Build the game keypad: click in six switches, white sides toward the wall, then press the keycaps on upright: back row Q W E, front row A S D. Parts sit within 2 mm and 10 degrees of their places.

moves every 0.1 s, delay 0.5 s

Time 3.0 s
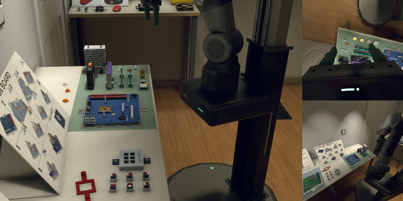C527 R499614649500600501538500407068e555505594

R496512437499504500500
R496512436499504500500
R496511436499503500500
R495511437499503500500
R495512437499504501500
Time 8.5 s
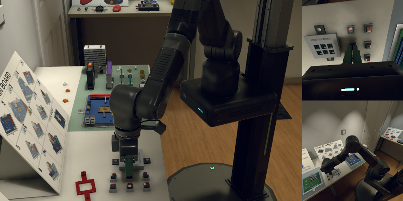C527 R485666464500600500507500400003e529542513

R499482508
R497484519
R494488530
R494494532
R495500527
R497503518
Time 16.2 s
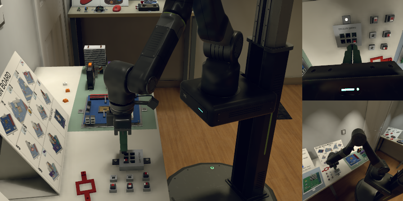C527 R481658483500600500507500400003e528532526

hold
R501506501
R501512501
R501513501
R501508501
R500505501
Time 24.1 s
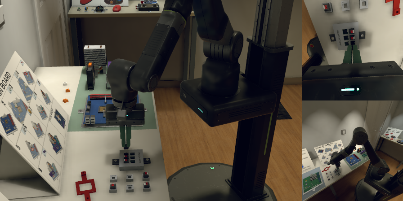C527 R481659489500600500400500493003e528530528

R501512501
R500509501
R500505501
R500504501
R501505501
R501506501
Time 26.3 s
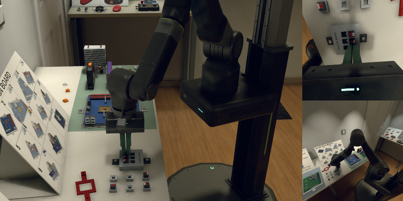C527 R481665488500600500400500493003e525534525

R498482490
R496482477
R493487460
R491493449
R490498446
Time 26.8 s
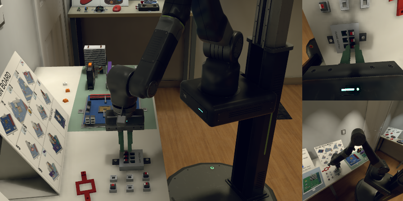C527 R481663488500600500400500493012e526533526

R491501451
R493504458
R495505470
R497507483
R499505493
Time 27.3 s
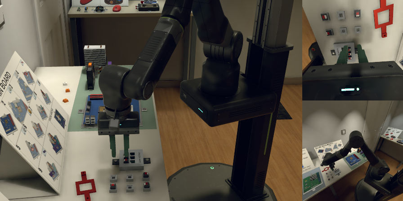C527 R478656469500600500400500493024e527536521

R500502498
hold
hold
R500507501
R501514501
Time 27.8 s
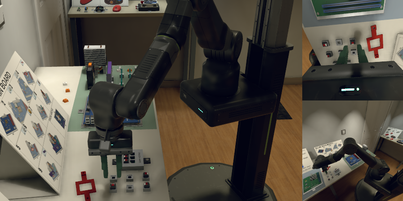C527 R475660452500600500400500493024e525548510

R501514501
R501509501
R500505502
R500503502500500500476
hold
hold
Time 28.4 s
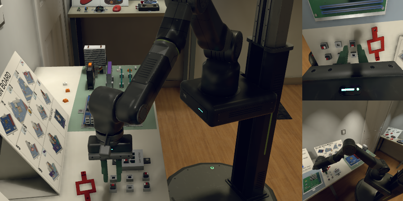C527 R475663452500600500400500493024e524550509

hold
R501498501
R501493501
R501488501500498500500
R501483503500491500500
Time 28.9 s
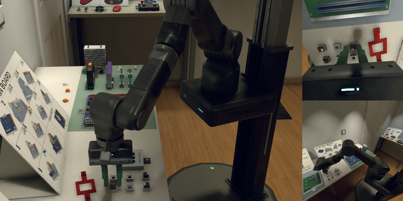C527 R475666452500600500400500493015e524552508

R503481507500482500500
R506482514500472500500
R509485521500464500500
R510489524500461500500
R511493525500460500500
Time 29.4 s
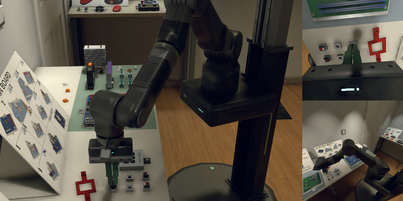C527 R475663452500600500400500491003e525549509

R511497524500460500500
R511499524500460500500
R511500525500460500500
R511500525500461500500
R511502524501465500500
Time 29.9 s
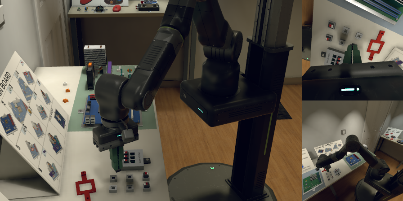C527 R479656461500600500422500437003e528539517

R510504522501472500500
R507507517500482500500
R504507511500492500500
R502504506
hold
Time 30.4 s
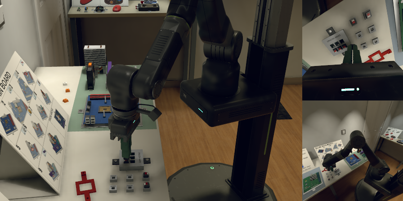C527 R484656472500600500478499403003e530534522

R501499501500500500500
hold
hold
hold
R500506501
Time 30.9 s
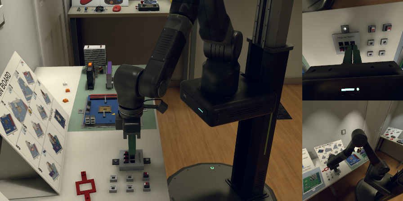C527 R487659479500600500506500400003e531532524

R500512501
R500512501
R501508501
R501505502
R501504501
R500505501
R500506501
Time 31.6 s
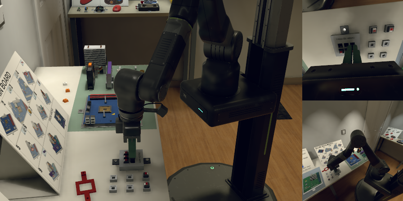C527 R487662479500600501506501400003e530533522

R501507501
R501510501
hold
R501508501
R501503501
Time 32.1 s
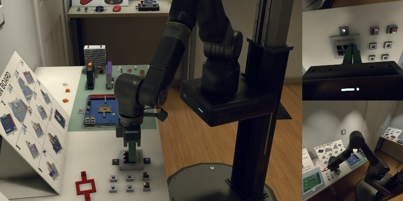C527 R487665479500600500506500400003e529535520

R501497501
R501496501
hold
hold
R501496501499500500510
R501496501499500500509
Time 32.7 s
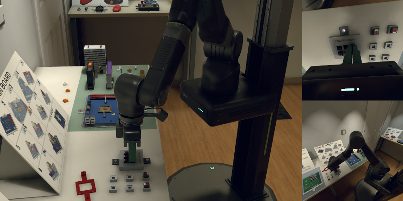C527 R487666479499600500506500400003e529536520

hold
hold
hold
hold
R500497501
R500492501
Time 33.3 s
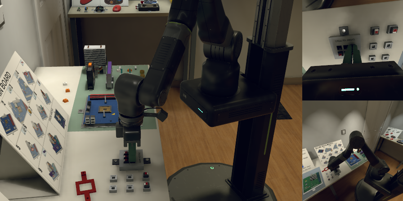C527 R487666479499600500506500400003e529535521

R502487499500500500512
R503484495
R507484485
R513486472
R517491463
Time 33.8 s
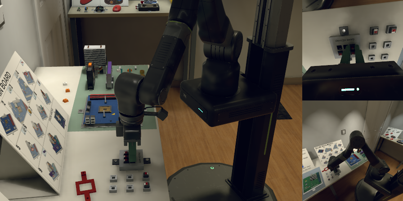C527 R487664479500600500506500400012e530535521

R517497461
R516502464
R514504470
R510505479
R505506488
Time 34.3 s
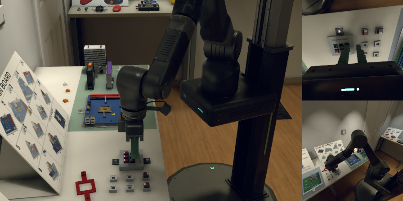C527 R490657472500600500506500400024e533533521

R503505495
R501502499
hold
R500499502500501500500
hold
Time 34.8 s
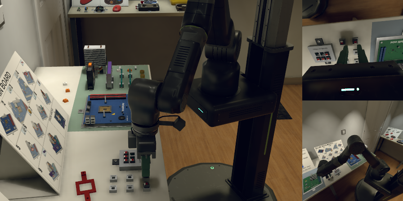C527 R497659454500600500506500400024e538540512

hold
R500507501500499500500
R500514501
R500514501
R501509501
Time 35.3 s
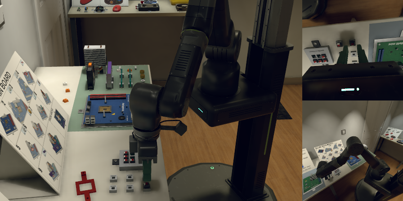C527 R498660453500600500506500400024e538540511

R501505502
R501503502
R500501501
hold
hold
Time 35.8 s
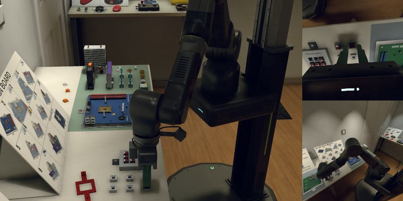C527 R498665453500600501506501400024e537543509

R500498501499500500476
hold
hold
R501500501
R501499501
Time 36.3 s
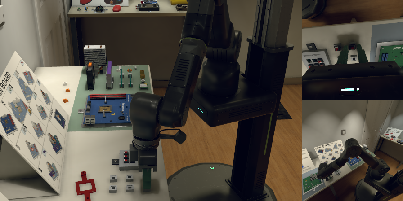C527 R498666453500600500506500400024e537544508

R501494501
R500487502
R499481506
R496478512
R491480526
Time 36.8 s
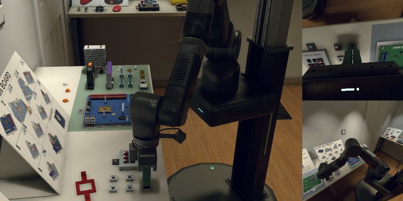C527 R498666453500600500506500400003e537543509

R486485541
R484492548
R484497548501500500500
R486502542
R488505535
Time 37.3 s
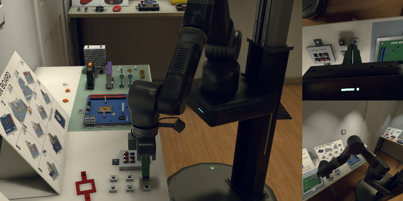C527 R496657459500600500506500400003e537537515

R492507523
R496506512
R499504505
hold
hold
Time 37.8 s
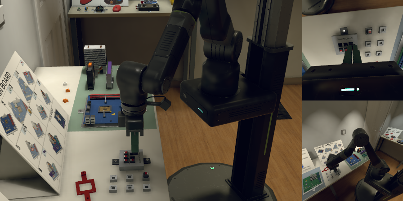C527 R488656480500600500507500400003e533530525

hold
R501506501
R501513501
R501513501
R500508501
R500505501
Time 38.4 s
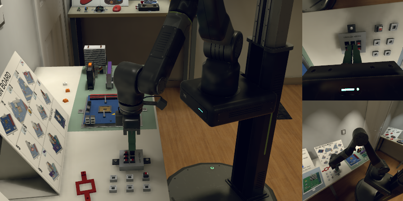C527 R486659484500600500507500400003e531530526

R500504501
R501505501
R501506501
R501508501
R501510501
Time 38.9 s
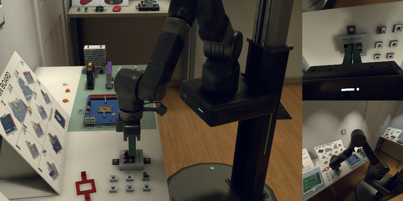C527 R486664484500600500507500400003e529533523

R501510501
R501509501
R501504501
R501498501
R501497501
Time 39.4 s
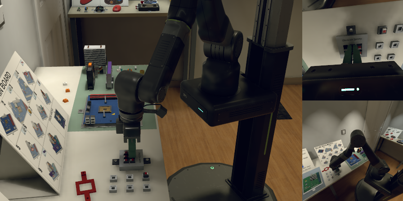C527 R486665484499600500507500400003e529534523

hold
hold
R501497501499500500510
R501497501499500500509
hold
hold
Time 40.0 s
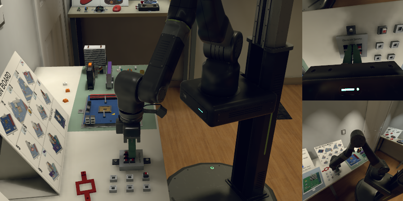C527 R486665484500600500507500400003e529534523

hold
hold
R500497501
R500492501
R502487499500500500512
R505483493
